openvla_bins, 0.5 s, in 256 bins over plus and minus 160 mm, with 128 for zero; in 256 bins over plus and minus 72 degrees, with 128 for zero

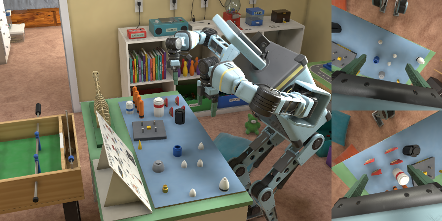R 55 -170 2186, 5 95 30, 4 30 -95, 110. L 185 -11 1747, 0 87 48, 42 44 -79, 110. Base. Camera 1096, 0 -88 -48

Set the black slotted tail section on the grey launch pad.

133 175 117 123 129 122 255 128 128 128 128 128 128 255 128 128 128
